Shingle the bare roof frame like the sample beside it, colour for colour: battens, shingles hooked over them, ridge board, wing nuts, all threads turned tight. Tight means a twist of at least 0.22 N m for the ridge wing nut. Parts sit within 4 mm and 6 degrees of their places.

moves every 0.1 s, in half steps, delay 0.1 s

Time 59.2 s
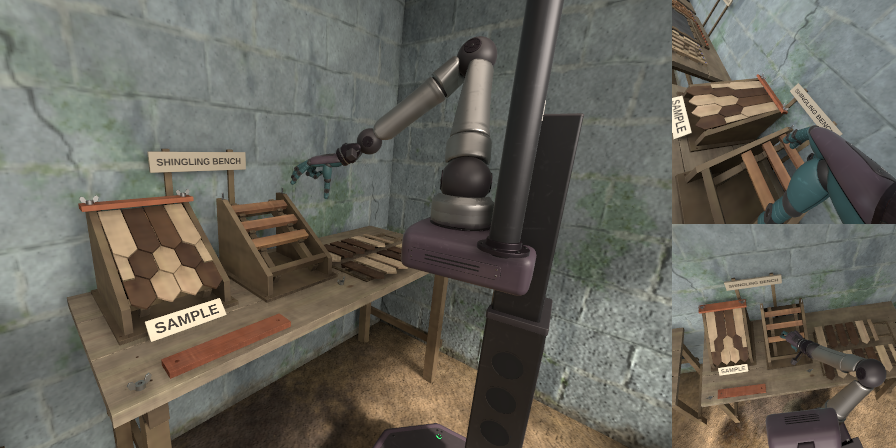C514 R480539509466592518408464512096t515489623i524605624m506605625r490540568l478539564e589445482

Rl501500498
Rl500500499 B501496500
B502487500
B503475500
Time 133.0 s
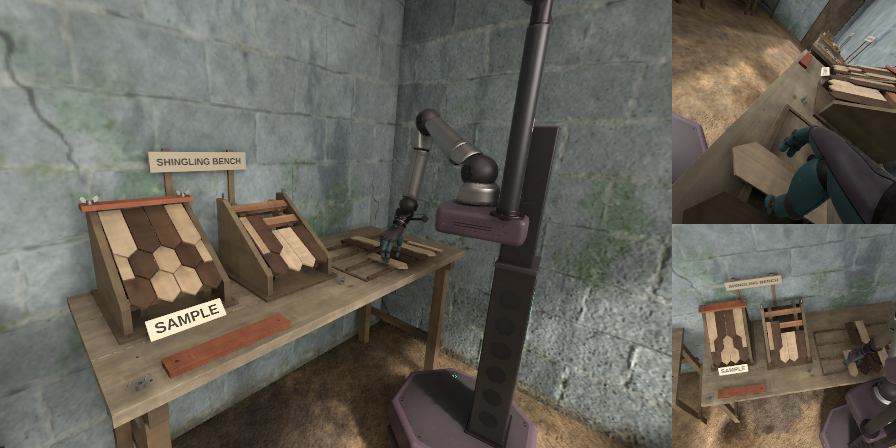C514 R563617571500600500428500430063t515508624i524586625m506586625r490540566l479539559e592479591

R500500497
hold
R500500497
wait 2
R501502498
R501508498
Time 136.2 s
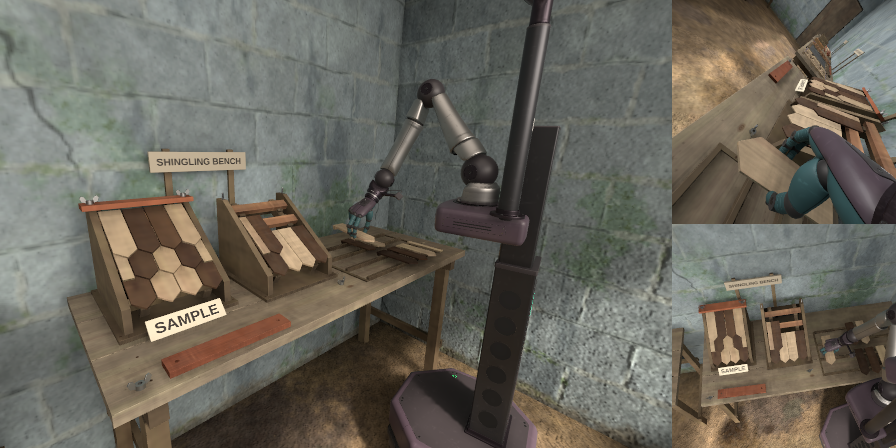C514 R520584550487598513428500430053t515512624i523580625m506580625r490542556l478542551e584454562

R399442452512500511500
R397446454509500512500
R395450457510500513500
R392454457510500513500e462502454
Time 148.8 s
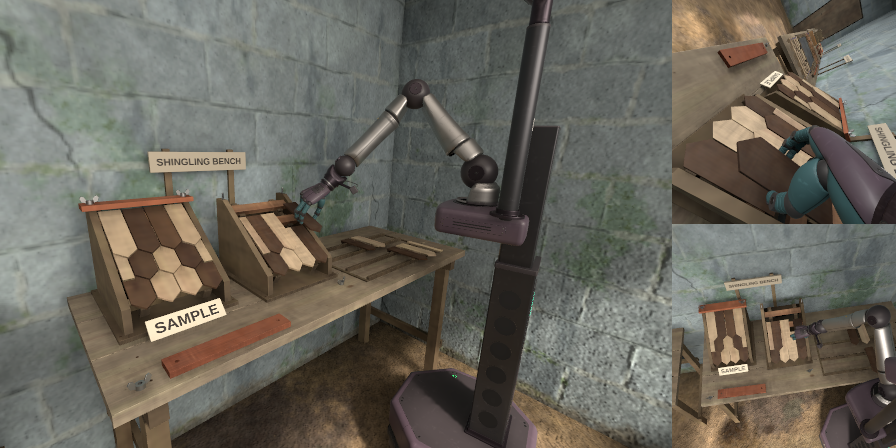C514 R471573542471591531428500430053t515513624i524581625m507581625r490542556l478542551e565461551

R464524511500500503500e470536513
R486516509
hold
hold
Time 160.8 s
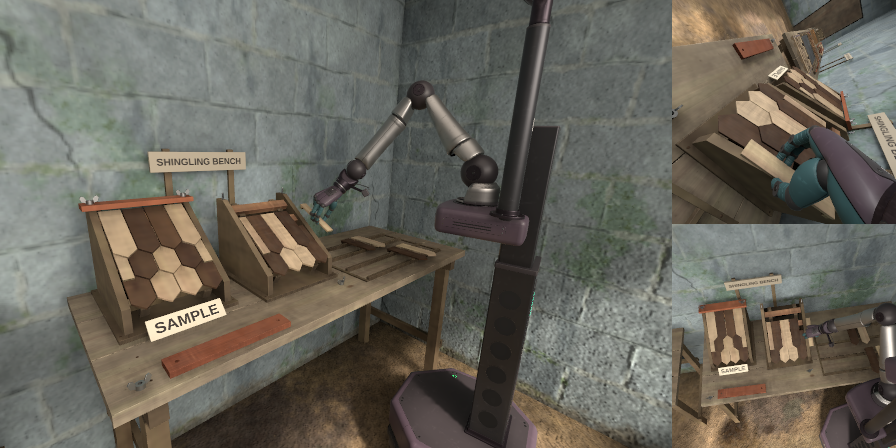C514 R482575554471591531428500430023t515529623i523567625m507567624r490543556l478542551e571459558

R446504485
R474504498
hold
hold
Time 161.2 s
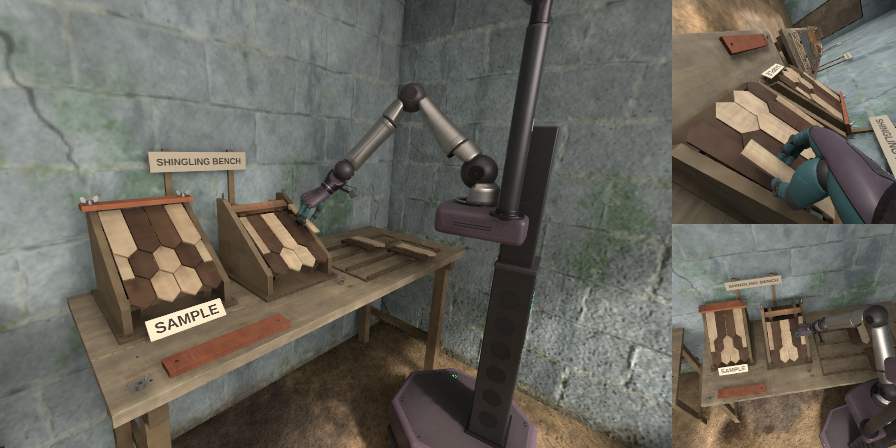C514 R474576552470590531428500431023t515529623i523567625m507567624r490543556l478542551e566462554

hold
R503498500
hold
R504498501
R506498502
hold
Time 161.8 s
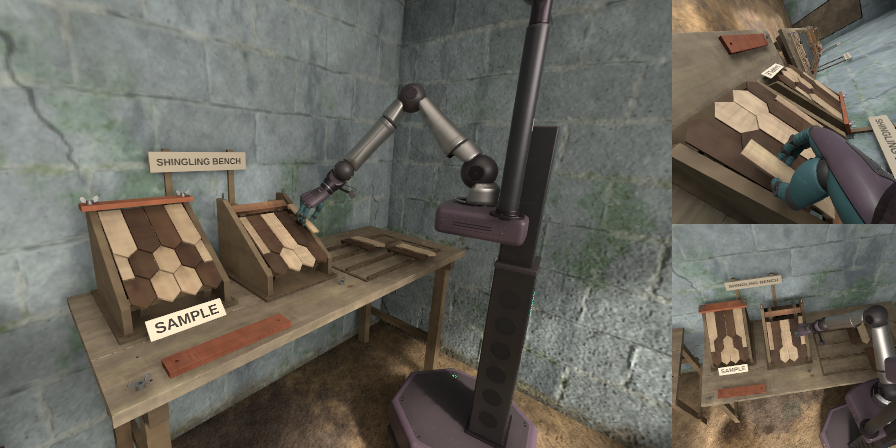C514 R474576552470590531428500430023t515529623i523567625m507567624r490543556l478542551e566462555

hold
hold
R499502504498498499500
R498506509498496496500
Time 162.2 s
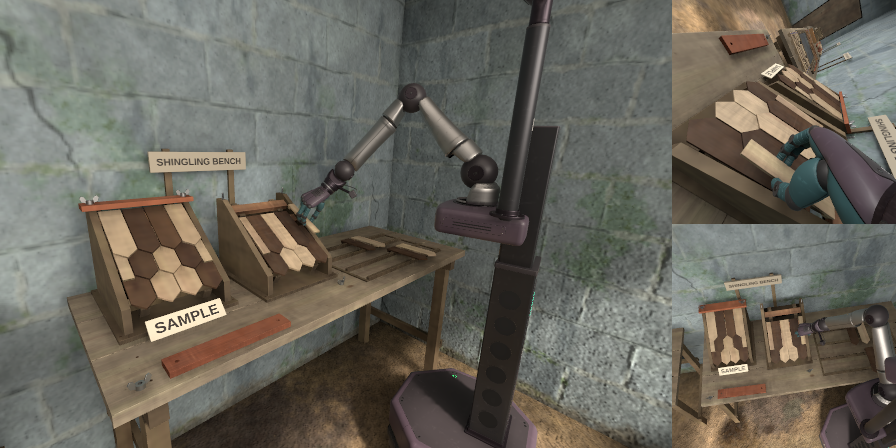C514 R475576552470590531428500430023t515529623i523567625m507567624r490543556l478542551e566462555

R496514512495496494500
R495518514494494491500
R495520514
R496520509498498496500
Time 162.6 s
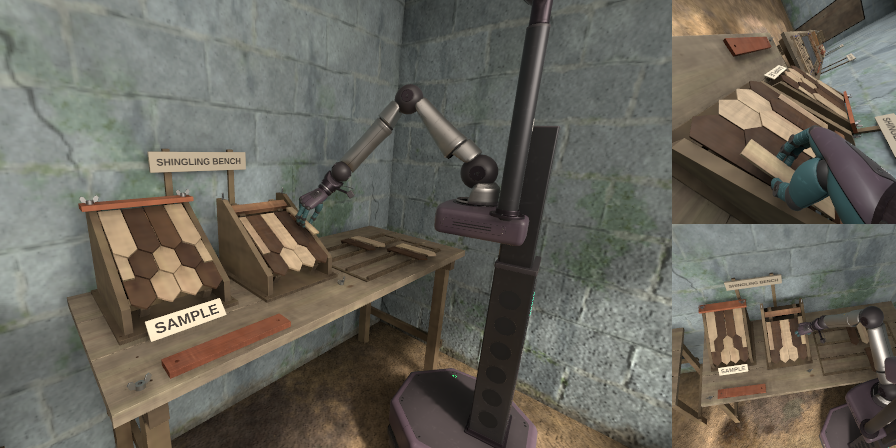C514 R473579554473592527430501428023t515529623i523567625m507567624r490543556l478542551e563463552

R500514503
R506510499498500499500t501510497i500494498m499494498
R507504498t500503499i500498499m500498499
Rt500499500i500501500m500501500
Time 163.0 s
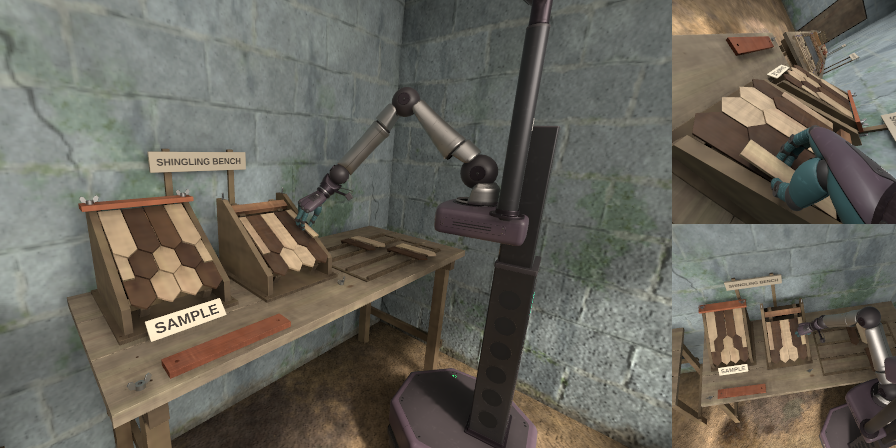C514 R473582554474593526431501428024t515528624i524567625m506567624r490543556l478542551e560466551

Rt500498500i500503500m500503500
Rm500503500
hold
Rt500498500r500499502l500499501
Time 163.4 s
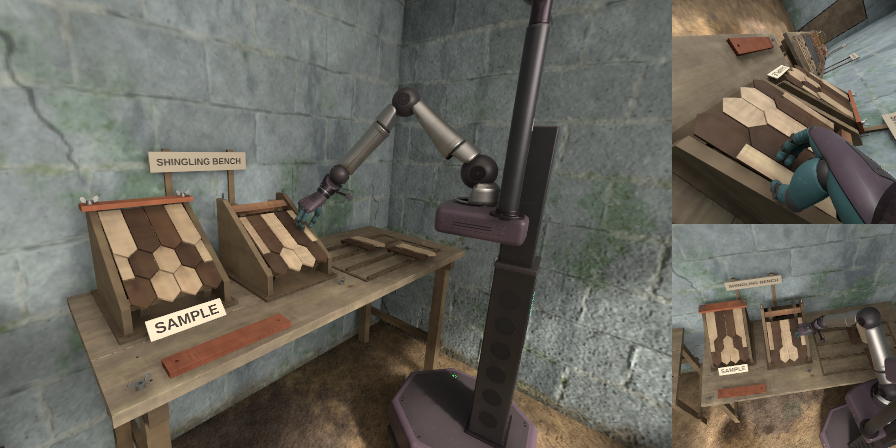C514 R473582554474593526431501428028t515527624i524569625m506570624r490543556l478542551e560466551

Ri500501500r500498504l501498503
R504498498t500492501i500507501m500506501r500499503l501498506
R509488494t500483501i500516501m500516501r500499506l500499504
R516476492r500499505
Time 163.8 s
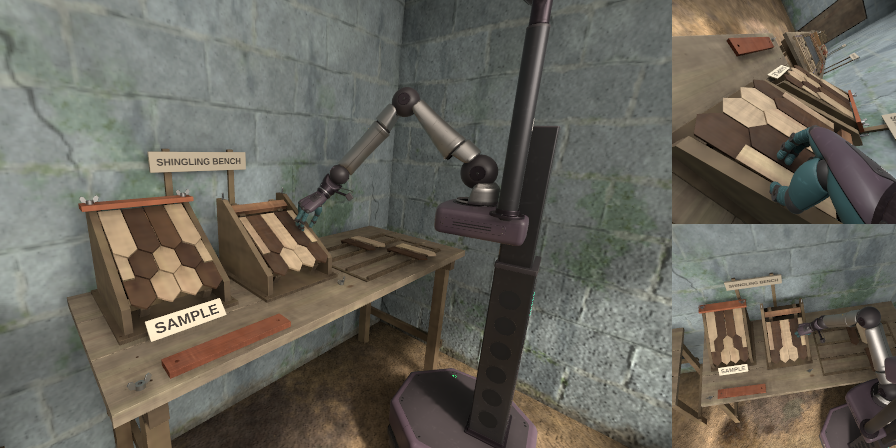C514 R474582554474593526431501428043t515519624i524577626m506576625r490541560l478540556e561465551

R531468498t500489500r500500504l500500502
R547466510r500500502
R567476537498500499500r500500502e544470521
R582488564495500496500l501500502e548478533
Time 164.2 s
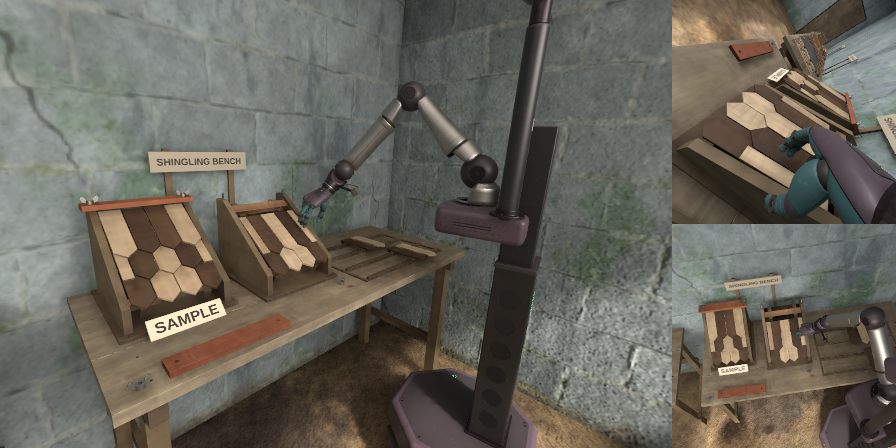C514 R481576555474593526431501428063t515508624i524586626m506586625r490541564l478540558e567460551

R591504585495502494500e542488541
R592514591492502491500r500500501
R588520596490500490500l500499501
R586524599490500490500
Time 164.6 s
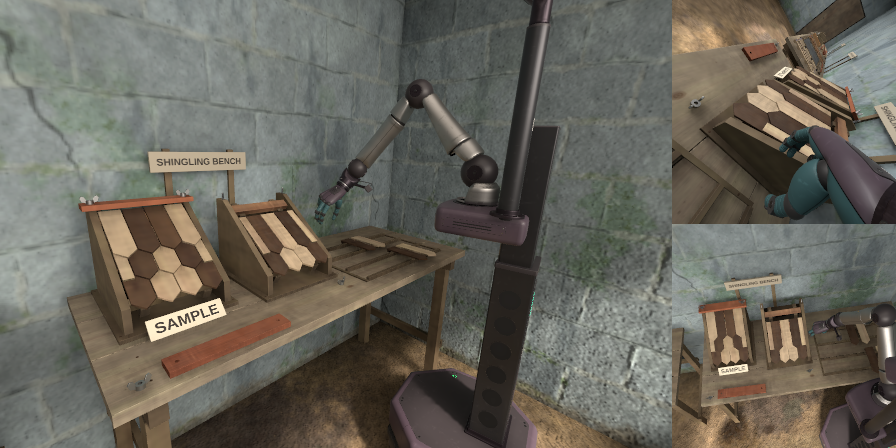C514 R495578569478595523430501428063t515508624i524586626m506586625r490540566l479540559e573458557

R585528600490502490500
R585532600490502490500
R583534599490502490500e513534557
R580536600490502490500
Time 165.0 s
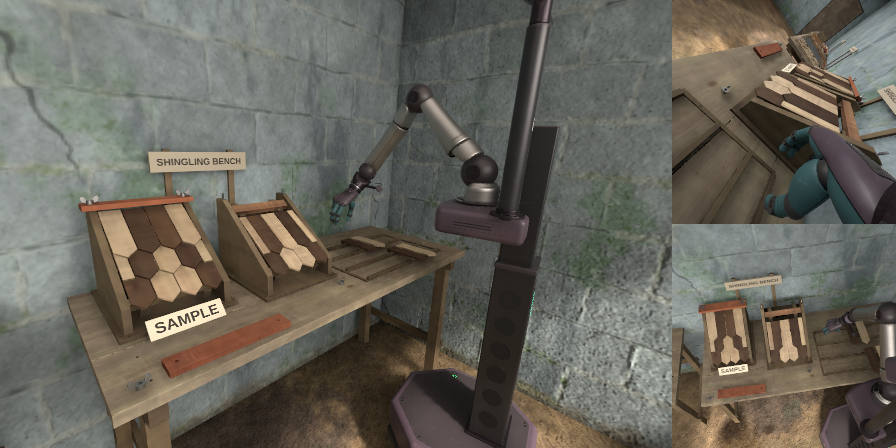C514 R510583587484597517430501429063t515508624i524586626m506586625r490540566l479539560e575461565

R578538600490502490500
R578540600490502490500
R576544599490500490500
R577546597490500490500e511566563
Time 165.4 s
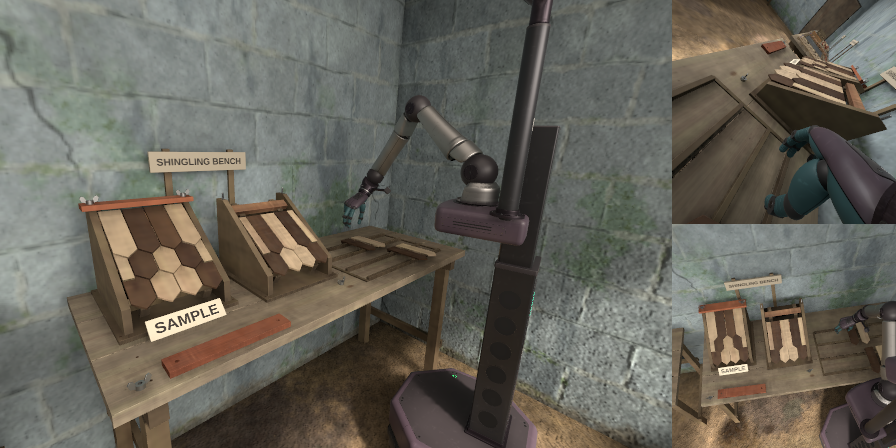C514 R524590605490599510429500429063t515508624i524586626m506586625r490540566l479539560e577469575

R574550598490502490500e515572564
R574552598490502490500e518580563
R571556595492502491500
R569562591493502492500
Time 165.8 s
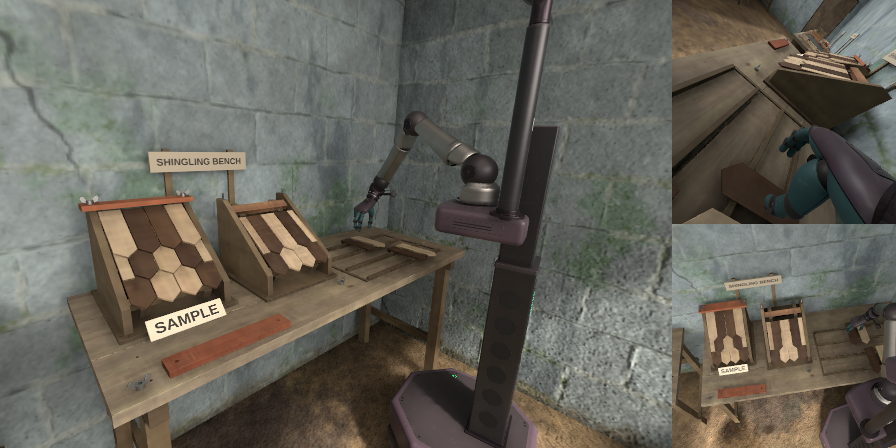C514 R540601625497600503429500430063t515508624i524586626m506586625r490540566l479539560e580485589

R562568581495502494500
R553570569495500496500
R535560546
R521546526
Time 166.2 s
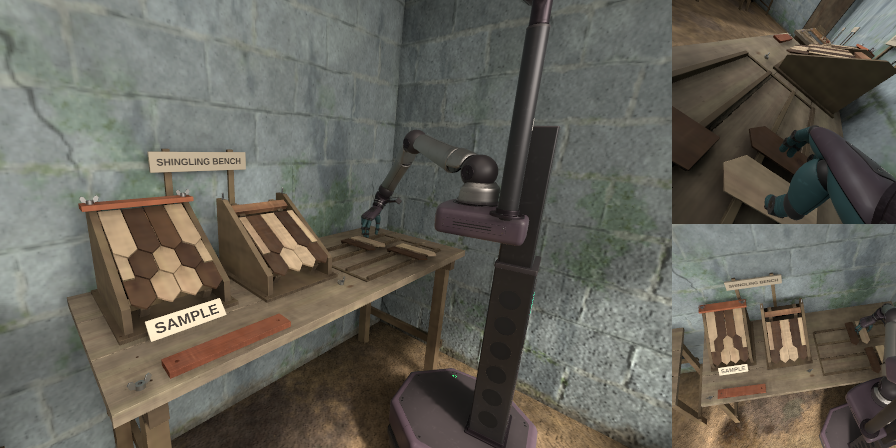C514 R549612637500600500428499430063t515508624i524586626m506586625r490540566l479539560e583499596

R508526509
hold
hold
hold
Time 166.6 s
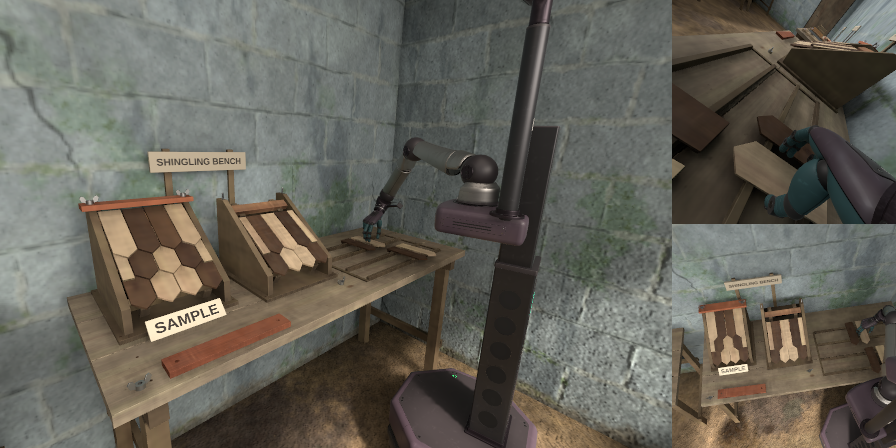C514 R551617639500600500428499430063t515508624i524586626m506586625r490540566l479539560e584506599

hold
hold
R500498497
R498498496
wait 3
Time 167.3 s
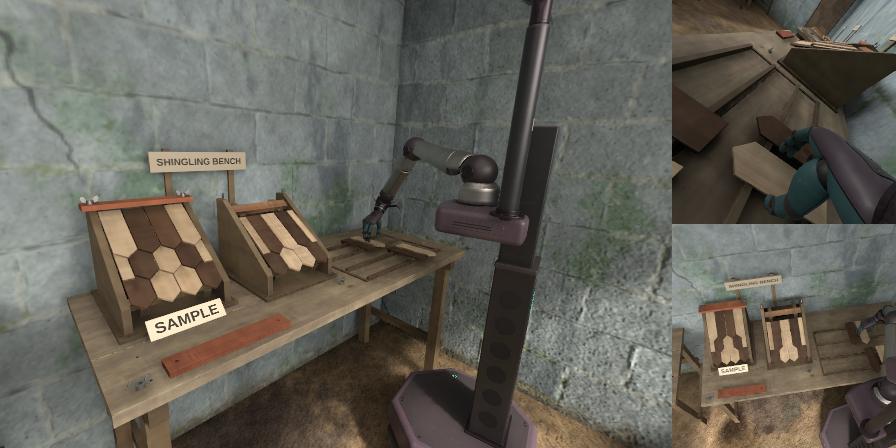C514 R550617639500600500428499430063t515508624i524586626m506586625r490540566l479539560e584506599

R501502498
R501506498
R501514498
R501518498
R501518498
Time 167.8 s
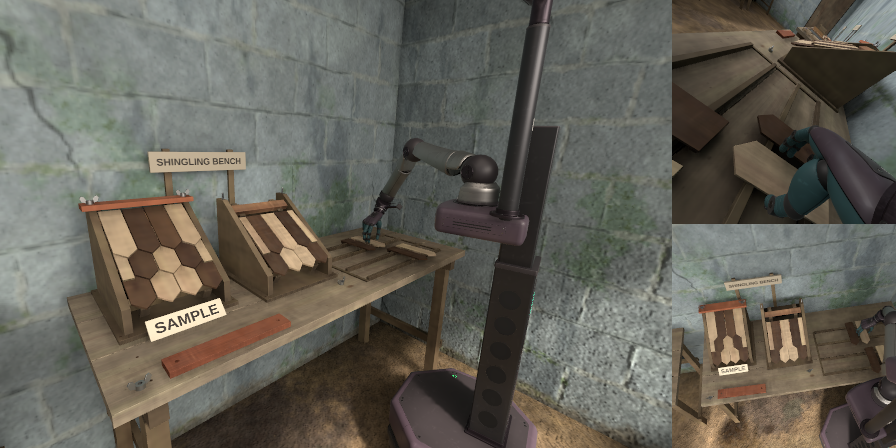C514 R550619639500600500428499430063t515508624i524586626m506586625r490540566l479539560e584507599

R500514500
hold
R500502497
hold
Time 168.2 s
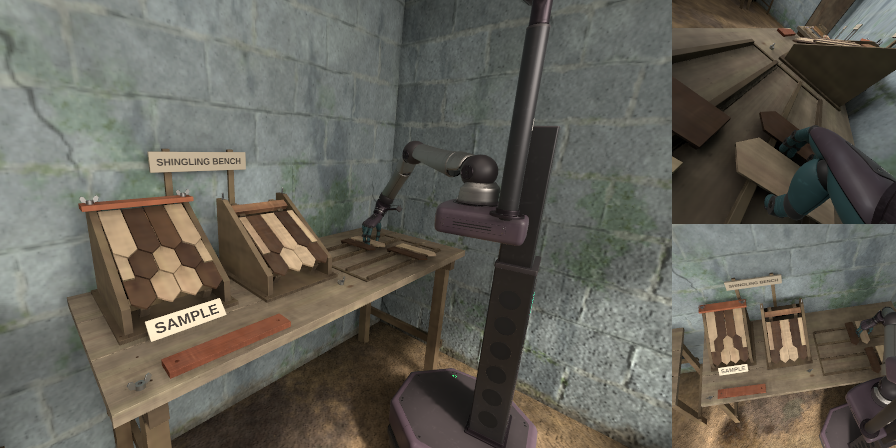C514 R550621639500600500428499430063t515508624i524586626m506586625r490540566l479539560e584510599

Rt500505500i500491499m500495500
R501500498
R501500498t500505500i500496500m500495500
Rt500499500i500501500m500495500
Rt500503500i500498500m500499500
Rt501510499i499494499m500496499r500500498l500501498
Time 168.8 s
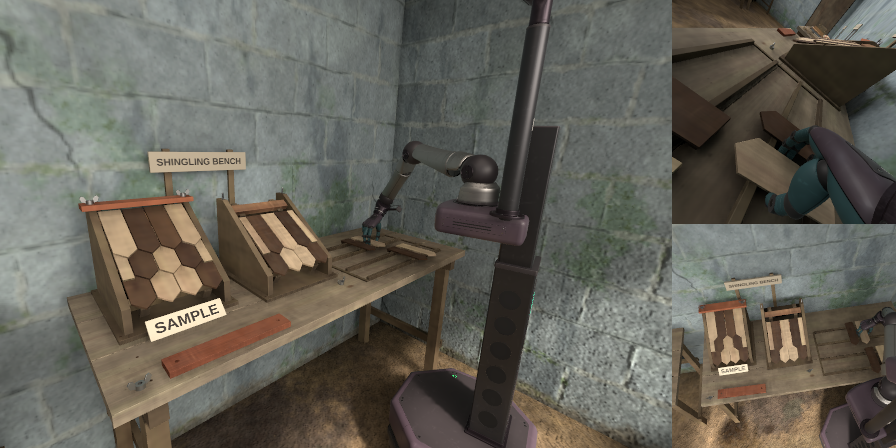C514 R550621639500600500428499430056t515510624i524581626m506581625r490540566l479539560e584510599

Rt501518498i499491499m500494498r500500497l501500497
Rt501519498i499491499m500492498
Rt501519498i499490499m500491498r500500497l501501497
R501500498r500500497l501500497
hold
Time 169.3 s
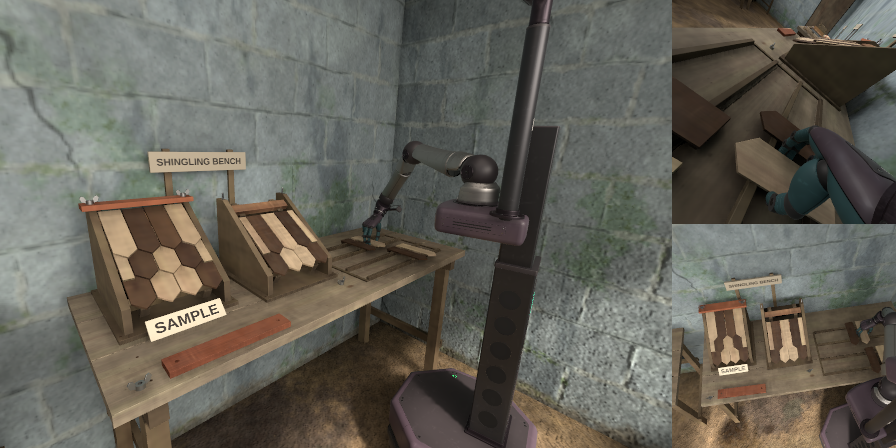C514 R550621639500600500428500430053t515512624i524579625m507580625r490540562l479540556e584510599

Rr500500497l500500498
R500492497e504494501
R500480497r499500497l500500498e507484500
R493460490
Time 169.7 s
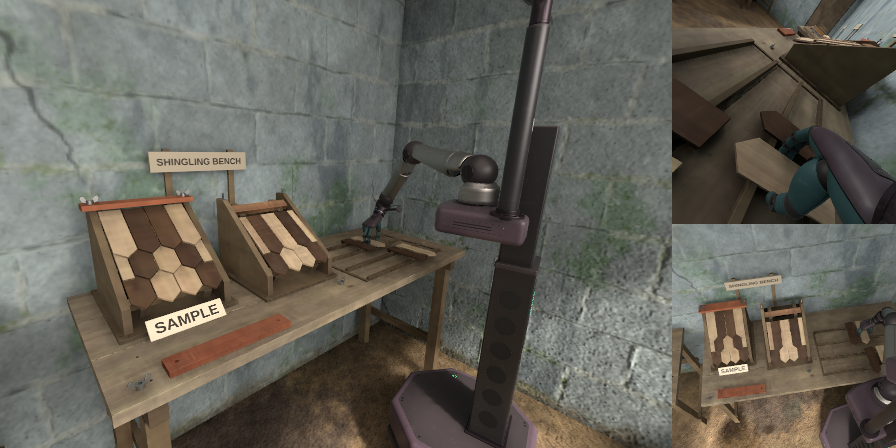C514 R550621639500600500428500430053t515512624i523579625m507580625r491540560l479540554e584510599

R479444474r500501498l500501498
R461428456502500501500
R445420439
R437414428503500502500r499501499l500501499
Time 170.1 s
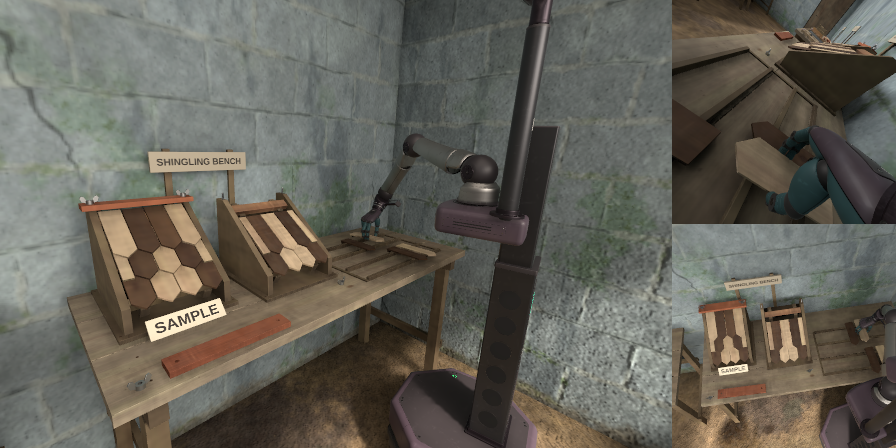C514 R547613636499600500428500430053t515511624i523579625m507580625r490541557l479540552e583500597

R431416421505500504500
R430418420506500505500e480412443
R430420420505500506500i500490499r500502499e486418442
R429420422505500506500e490424440
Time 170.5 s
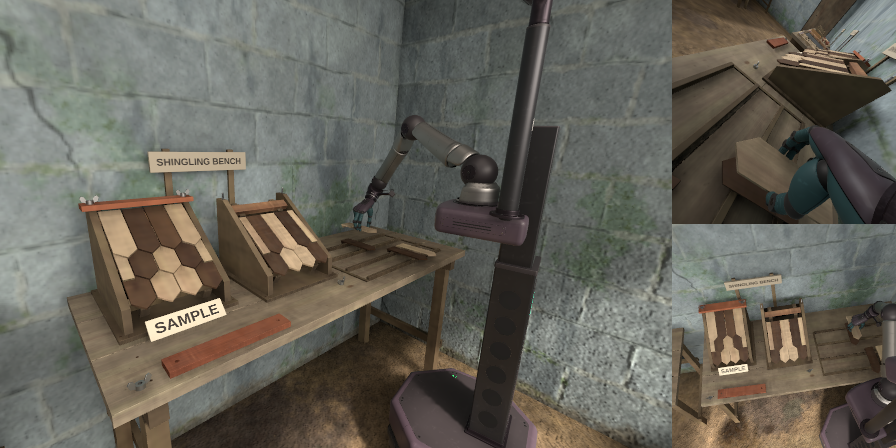C514 R534598622498600503428500430053t515511624i523579625m507580625r490542556l478541551e577483586

R428422419507500508500e489430437
R427426418507500508500e491436436
R425426417507500508500e492440434
R425428417507500508500e493446435
